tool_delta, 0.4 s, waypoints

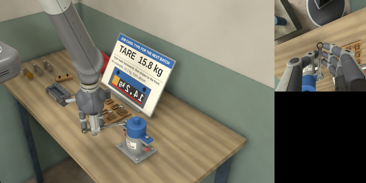R -154 712 837, -2 100 8, -28 -8 96, 7, tips 0 -17 175, 30 15 178, 0 13 178, -30 14 178. Base. Camera 818, 0 56 83, 100 0 0

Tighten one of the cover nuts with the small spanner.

R489554504500496552493t500519491i500490496m500491496r500489496 B500500500
